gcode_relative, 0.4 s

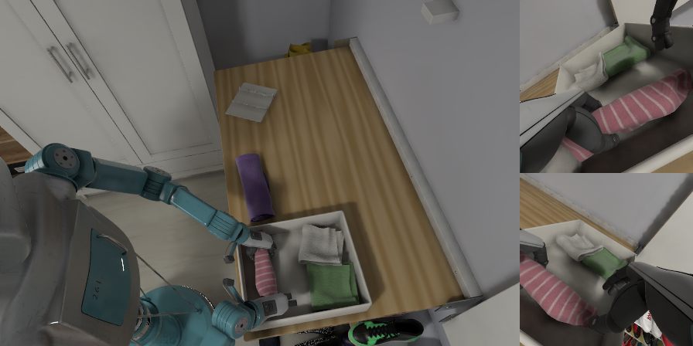R 523 -80 869, -4 24 -97, 100 1 -4, 54, tips 15 12 124, 21 82 125, 4 82 125. L 505 80 807, -10 -18 -98, -99 -9 12, 21, tips 15 -29 124, 21 -64 125, 4 -65 125. Base. Camera 560 -319 1915, -1 55 -84, 98 -14 -11

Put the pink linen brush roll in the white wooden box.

T1 G91 G1 X0.0 Y0.0 Z0.0 A0.0 B0.0 C0.0 S54.9
T2 G91 G1 X-3.8 Y0.2 Z-0.2 A0.4 B-0.2 C-0.5 S29.2
T2 M100 (thumb) 0.2 4.9 0.3
T2 M100 (index) 0.1 -5.7 -0.1
T2 M100 (middle) -0.1 -4.7 -0.7
